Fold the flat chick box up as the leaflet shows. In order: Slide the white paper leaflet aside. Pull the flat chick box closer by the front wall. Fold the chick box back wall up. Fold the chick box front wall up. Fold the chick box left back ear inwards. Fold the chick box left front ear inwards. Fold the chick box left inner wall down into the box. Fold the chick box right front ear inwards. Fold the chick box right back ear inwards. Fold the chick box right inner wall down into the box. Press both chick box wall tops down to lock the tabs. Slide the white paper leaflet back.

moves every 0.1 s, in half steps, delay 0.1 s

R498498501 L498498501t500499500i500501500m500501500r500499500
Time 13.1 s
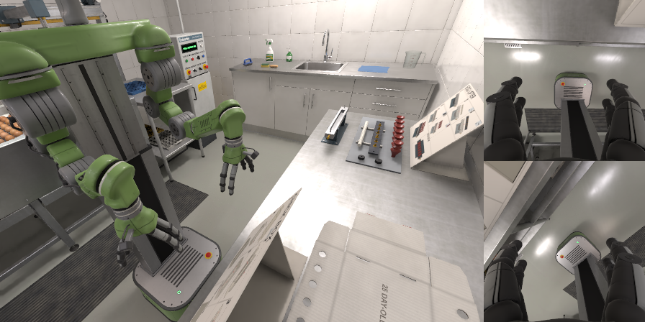C535 R426632337505600496402504480126t518426647i518574647m482574647r482426647e367599384 L485632407501600497446498416126t518574647i518426647m482426647r482574647e431597457

R505494498498508496500t500506500i500494500m500494500r500506500 L521496513502494490500t500494500i500506500m500506500r500494500
R516490493497522493500t500512500i500489500m500489500r500511500 L558492531508486474500t500488500i500512500m500512500r500488500
R531482486497536488500t500511500i500489500m500489500r500511500 L596480549512476458500t500489500i500511500m500511500r500489500
R544474481497546484500t500509499i500490499m500490499r500510499 L627468560512468442500t500491500i500511500m500511500r500489500
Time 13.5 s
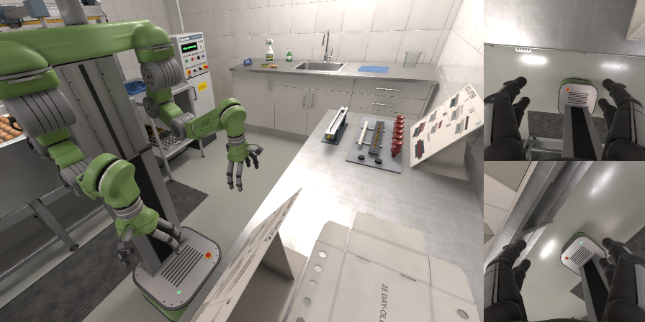C535 R430630335509599494400509496110t518437647i518563647m482563647r482437647e369601382 L497630413518598503456511411110t518563647i518437647m482437647r482563647e432599457

R549468478497552479500t500506500i500489500m500489500r500511500 L640450561508466433500t500494500i500511500m500511500r500489500
R551466477499554478500t500505500i500490500m500490500r500510500e529506481 L640432554503466427500t500495500i500511500m500511500r500489500e511524495
R549464476501554478500t500505500i500495500m500495500r500505500 L631416545496470425500t500495500i500511500m500511500r500489500
R545464478503554477500t500507500i500496500m500496500r500504500 L619402537490478423500t500493500i500511500m500511500r500489500
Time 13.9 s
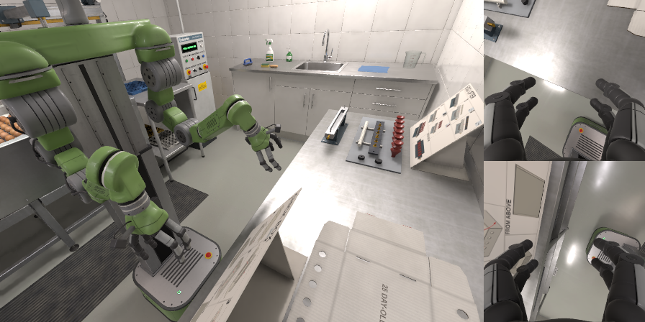C535 R441623330520597487409523535091t518445647i518552647m482552647r482448647e376603377 L529617425561578514489526404089t518555647i518450647m482450647r482550647e436605456

R542460477503552477500t500500501i500493500m500493500r500507500e527500482 L609388524483484422500t500492500i500511500m500511500r500489500
R543458474505552476500t500510501i500478499m500478499r500522499 L599376511479490422500t500492500i500511500m500511500r500489500
R542456475508552473500t500502500i500501500m500501500r500499500 L583364496473500420500t500491500i500512500m500512500r500488500
R541454473508550473500i500507500m500507500r500493500 L567352479467510416500t500491500i500506500m500506500r500494500
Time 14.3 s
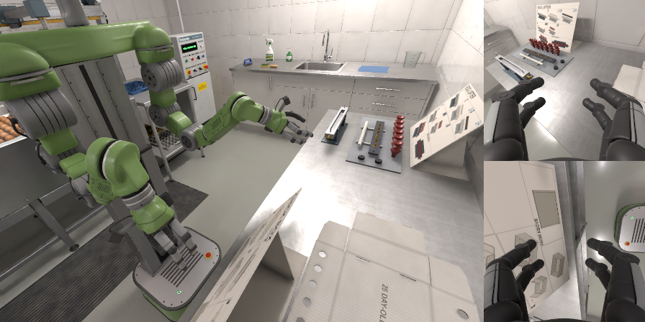C535 R452614324531593481435536567071t518452648i518539647m482539647r482461647e383603372 L552589427593535511508511401065t518545647i518464647m482464647r482536647e440611454

R538454472509550472500 L542350457464522418500t500492500i500505500m500505500r500495500
R536450473511550471500 L518354437463536422500t500489500i500504500m500504500r500496500
R531448471513550470500 L490366417462550429500t500497500i500507499m500507499r500493499
R528448470514548472500 L462382399465564437500t500488497i500521494m500521494r500479494
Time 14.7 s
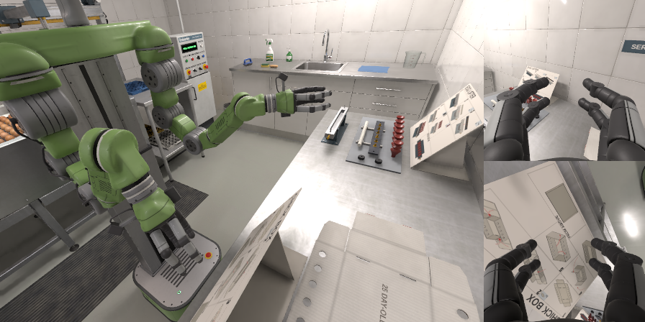C535 R460604317542587474473539588084t518450647i518550647m482550647r482450647e391604366 L557557413597481485482484403048t518534647i518470647m482470647r482530647e443615454

R521458478512536477500 L456416415475556454500t500496500i500500499m500500499r500500499
R510476489507520486500 L467458455487534475500t500498500i500494501m500494501r500506501
R505488496503510492500 L479484477494520487500e492490508
R501490497500506496500 L484492483499514492500
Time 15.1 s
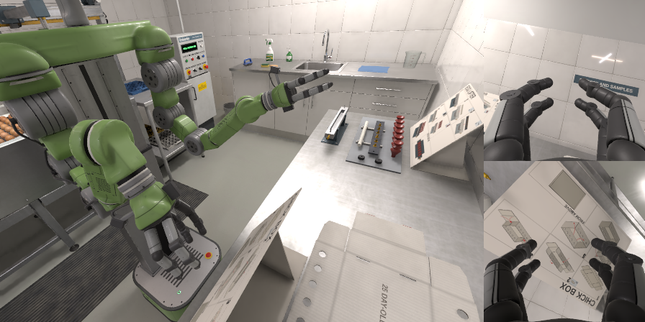C535 R464598314547584472495534594084t518450647i518550647m482550647r482450647e394603363 L550545400583458463452480415042t518530646i518471646m482471646r482529646e442615455

R501490497500506496500 L482492484498514495500
R501492497503506497500 L484492483498514495500
R503490497503506497500 L484492483498514495500
R501490497502506495500 L480490485499516494500
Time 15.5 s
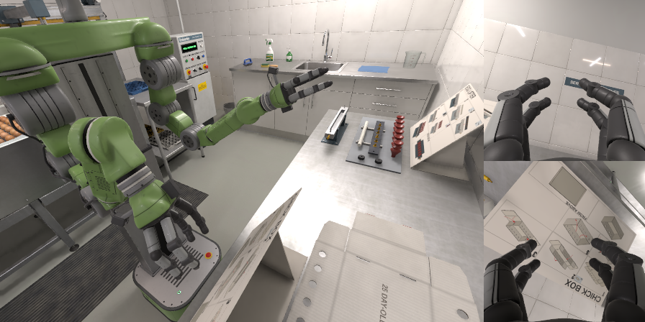C535 R465595312548583470501533594084t518450647i518550647m482550647r482450647e395601362 L547543396578453458444480419044t518530646i518470646m482470646r482530646e437605458

R501494497502506495500e511508491 L480492485499516494500e474424516
R500488496502508495500e511506491 L479486481499516494500e495468504
R503490497503508497500 L484492479498514496500
R505490496502506495500 L487490481498514495500
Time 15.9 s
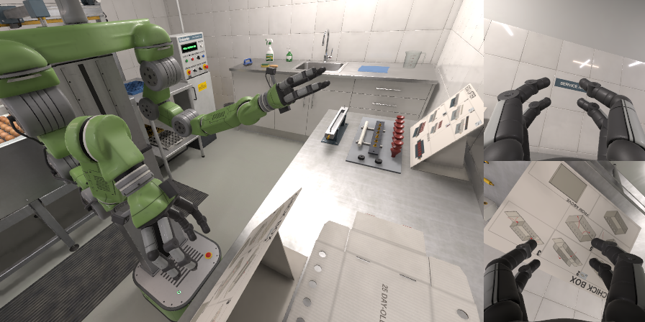C535 R466594312549582469507531595084t518450647i518550647m482550647r482450647e396602361 L543542392571451450435482426044t518530646i518470646m482470646r482530646e434595460

R503492497502506495500 L485492485498512495500
R502486495504508494500 L476490480498516495500e504502498
R505472487508520488500 L448496455499536492500e504504498
R513460479513530479500e513496490 L418504429500558489500e507506497
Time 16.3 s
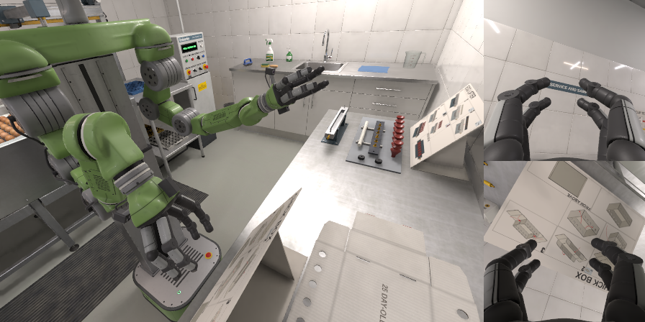C535 R467590309551580468517527595084t518450647i518550647m482550647r482450647e398601359 L537541385559447440423484438044t518530646i518470646m482470646r482530646e434594459

R517448473517536473500e522488475 L397518416506572493500
R517440469519540468500 L382538412514580496500
R513442470517538469500 L375558420522580499500
R509450476515530474500 L374574433528578503500
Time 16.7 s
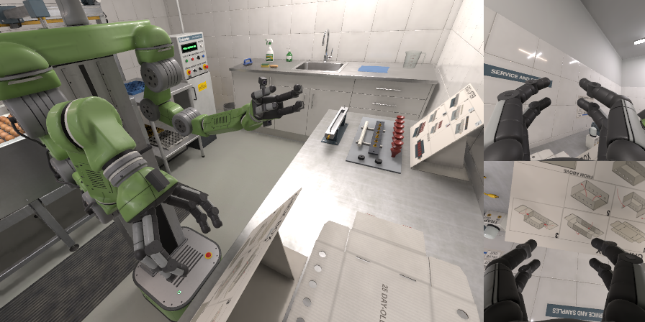C535 R471579303558572462548508588084t518450647i518550647m482550647r482450647e403598353 L512549366517452414401489487044t518530646i518470646m482470646r482530646e435593458

R503466488510520483500 L376590452536574506500
R498484496 L378602466543570507500
L385612481547566508500
R499498503 L393624495553562507500
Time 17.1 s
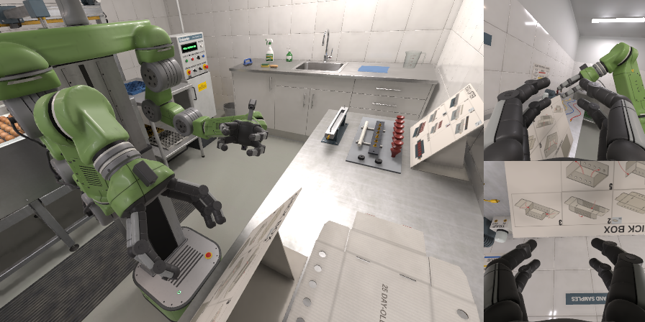C535 R472574301560569460555500583084t518450647i518550647m482550647r482450647e405597351 L484572357472479406408479533044t518530646i518470646m482470646r482530646e437593457

L405630512560556506500
L415636526565550504500
L431626532561542499500
L454602534551532497500
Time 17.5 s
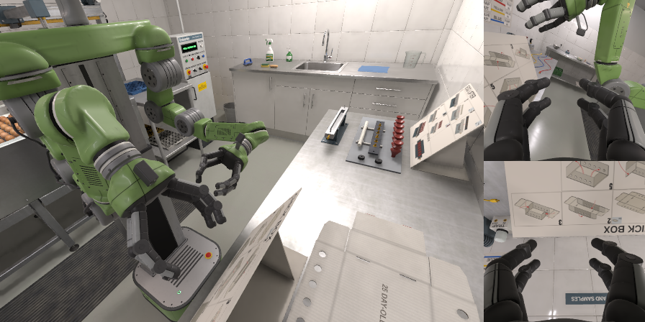C535 R472574301560569460555500583084t518450647i518550647m482550647r482450647e405597351 L466601362440517422424457549044t518530646i518470646m482470646r482530646e439592454

L473568527536520497500
L489528514
L495506504
L498498501502502499500
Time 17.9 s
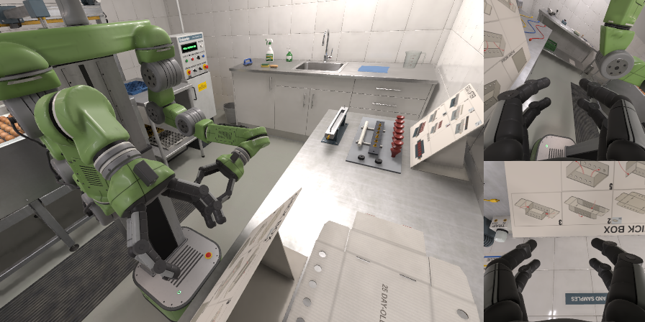C535 R472574301560569460555500583084t518450647i518550647m482550647r482450647e405597351 L462611366434529431428450548044t518530646i518470646m482470646r482530646e440591453

L498498501
Le502544499
Le500544500
Le500542500
R497498503 L497496503
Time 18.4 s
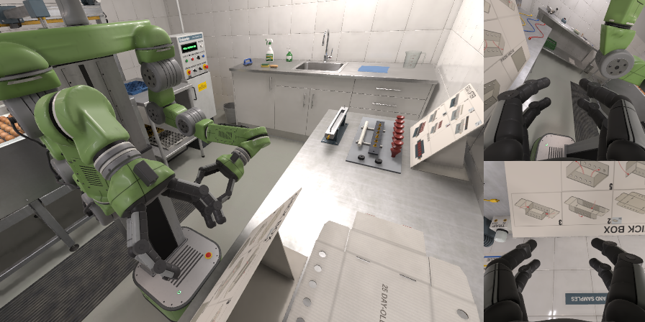C535 R472574301560569460555500583084t518450647i518550647m482550647r482450647e405597351 L462611366433530432428450548044t518530646i518470646m482470646r482530646e441591453

Le499542503
R497498503 Le500546500
Le500544500
Le500544500
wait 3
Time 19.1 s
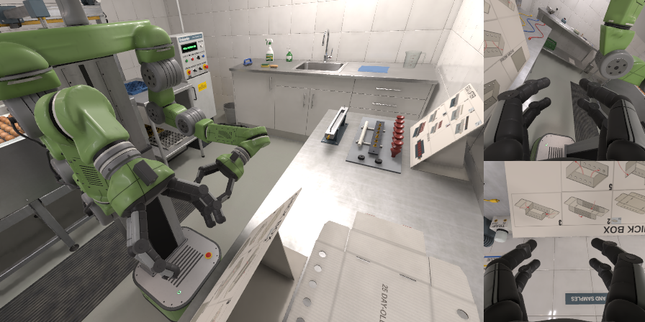C535 R472574301560569460555500583084t518450647i518550647m482550647r482450647e405597351 L462611366433530432428450548044t518530646i518470646m482470646r482530646e440591453

L496498502 B504505500
B510513500
B517523501
B523532501
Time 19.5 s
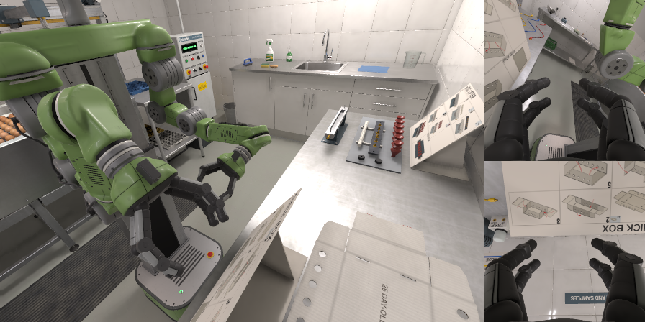C535 R476574302560569460555500583084t518450647i518550647m482550647r482450647e411597354 L466610367434530432428450548044t518530646i518470646m482470646r482530646e446591455

B530540501
B534545501
B537548501
R496498500 B538551501
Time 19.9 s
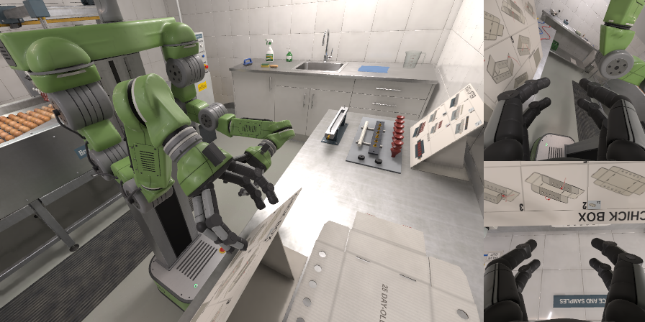C535 R502574312560570460555501584084t518450647i518550647m482550647r482450647e434597362 L491611376434529431428449548044t518530646i518470646m482470646r482530646e469591463

B539552501
B537550502
B535547502
B532542501
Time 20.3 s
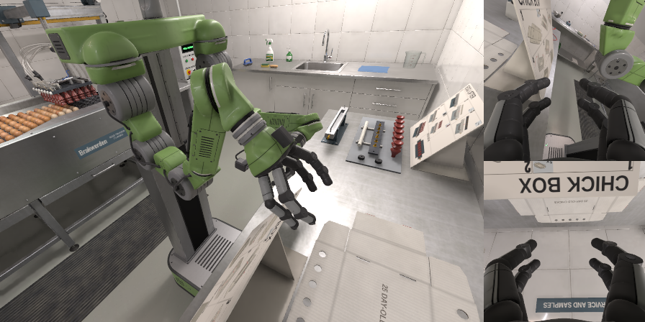C535 R528574321560570460555501584084t518450647i518550647m482550647r482450647e460597371 L517611386434530431428450547044t518530646i518470646m482470646r482530646e494591473

B527536500
B521528501
B515520501
B508510500
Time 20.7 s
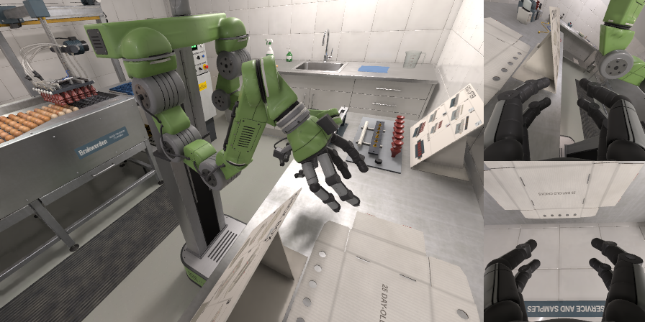C535 R544574328560570460554501584084t518450647i518550647m482550647r482450647e475597377 L533611392434529431428449547044t518530646i518470646m482470646r482530646e510591479

hold
hold
hold
hold
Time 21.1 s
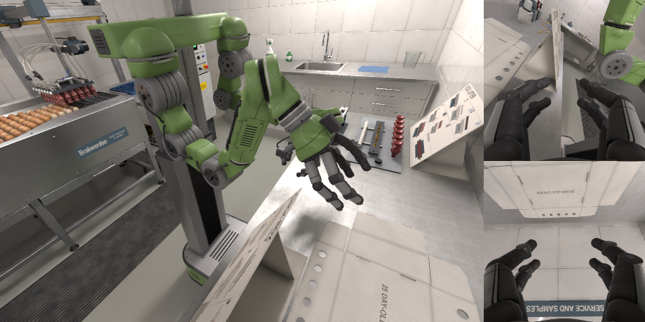C535 R543574327560569461555500584084t518450647i518550647m482550647r482450647e476597377 L532610392434530431428450547044t518530646i518470646m482470646r482530646e510591479

hold
hold
hold
hold
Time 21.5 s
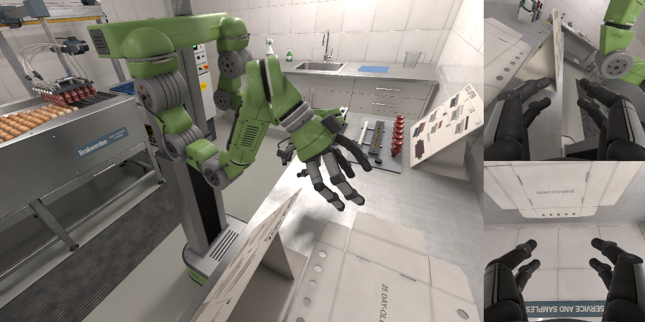C535 R544574327560570461554500584084t518450647i518550647m482550647r482450647e476597377 L534611392434530431428449547044t518530646i518470646m482470646r482530646e511591479

hold
hold
Re500500500 L485510476t500495500i500504500m500504500r500496500e502518490
L473522448
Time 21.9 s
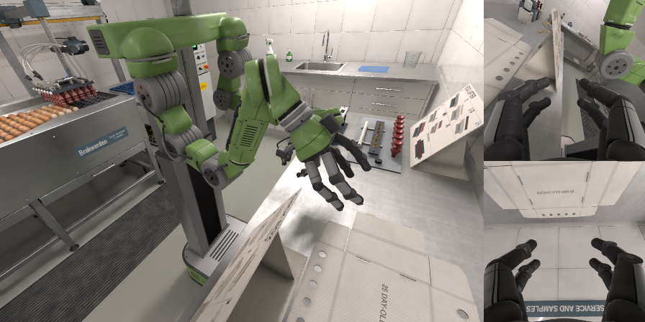C535 R544574327560569461554500584084t518450647i518550647m482550647r482450647e476597377 L532612390434530431428450547042t518529646i518471646m482471646r482529646e511593478

L463526429t500495500i500504500m500504500r500496500
L455526419t500495500i500504500m500504500r500496500
L450526415i500504500m500504500r500496500
L450522415i500504500m500504500r500496500
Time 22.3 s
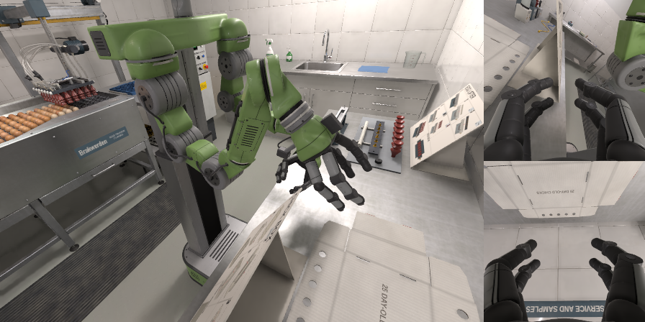C535 R544574327560569461555500584084t518450647i518550647m482550647r482450647e476597377 L523618373433530432428449548030t518522646i518476646m482476646r482524646e511596471

L452516425t500498499i500504499m500504499r500496499
L459510435t500494498i500508498m500508498r500492498
L461502440t500498501i500503501m500503501r500497501
L464498446t500498500i500503500m500503500r500497500
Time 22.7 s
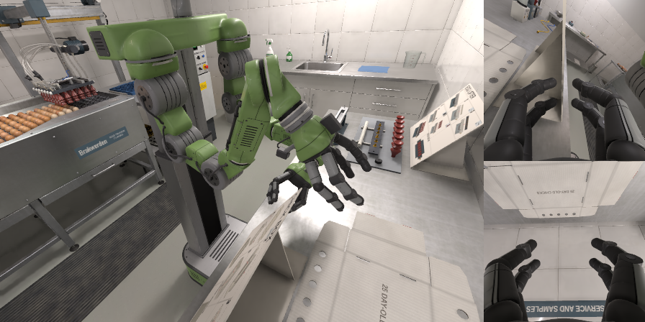C535 R544574327560569461555500584084t518450647i518550647m482550647r482450647e476597377 L514620357433530431428449548020t518518645i518482645m482482645r482518645e511597463

L476498469t500501501i500499501m500499501r500501501
hold
L499498503
Lt500498500i500502500m500502500r500498500
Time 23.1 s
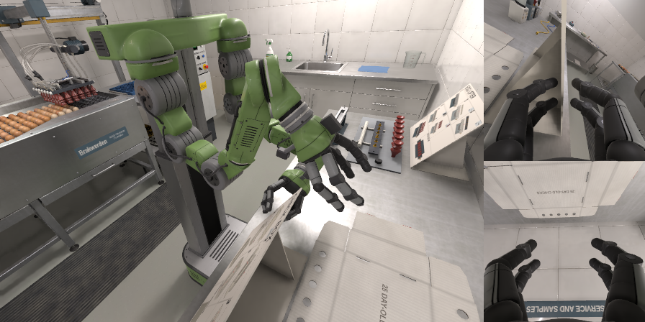C535 R544574327560569461554500584084t518450647i518550647m482550647r482450647e476597377 L511620353434530431428450547021t518518646i518482646m482482646r482518646e510597461

Lt500496500i500504500m500504500r500496500
Lt500496500
Lt500496500i500504500m500504500r500496500
Lt500496500i500504500m500504500r500496500
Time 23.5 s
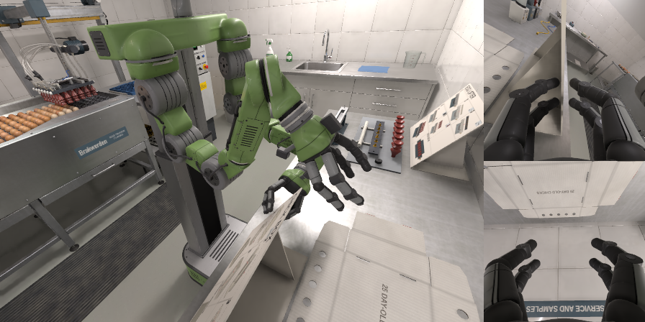C535 R544574327560569461554500584084t518450647i518550647m482550647r482450647e476597377 L511620353434530431428450547013t518514646i518485646m482485646r482515646e510597461

Lt500496500i500504500m500504500r500496500
Lt500496500i500504500m500504500r500496500
Lt500496500i500504500m500504500r500496500
Lt500496500i500505500m500505500r500496500
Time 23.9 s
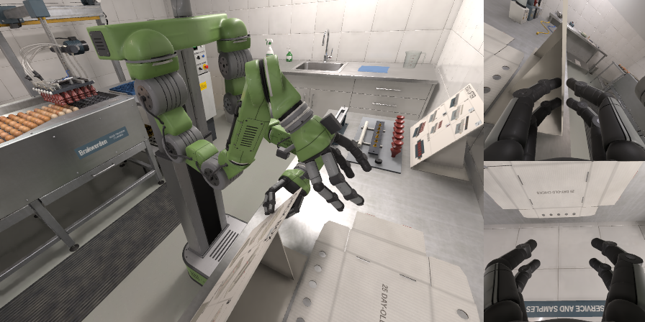C535 R544574327560569461554500584084t518450647i518550647m482550647r482450647e476597377 L511620353434530431428450547003t518509646i518490647m482490647r482510646e510597461

Lt500496500i500505500m500505500r500496500
L498498501t500501500i500499500m500500499r500496500
L493498494t500497499i500504498m500504498r500497499
L487498486t500493496i500511495m500511495r500491495
L484498478t500489494i500517492m500517492r500485492
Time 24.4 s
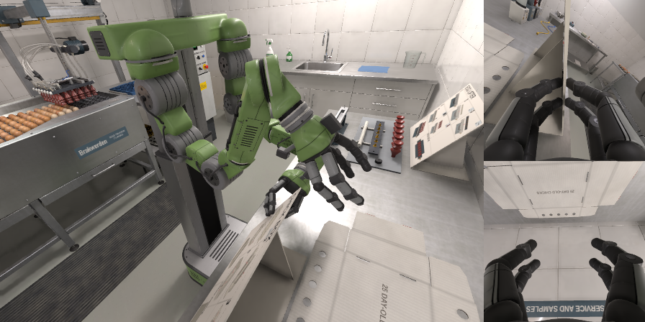C535 R544574327560569461554500584084t518450647i518550647m482550647r482450647e476597377 L510620352434530431428450547000t518507647i518491647m482491646r482507647e510597460

L482498477t500489495i500517492m500517492r500485492
L487498486
hold
hold
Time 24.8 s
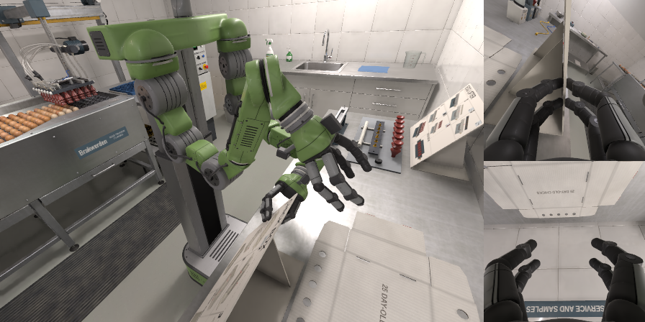C535 R544574327560569461554500584084t518450647i518550647m482550647r482450647e476597377 L507620347434530431428450547000t518506646i518493646m482493646r482506646e510596458

hold
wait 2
L502498504
Le501514502
L500498504
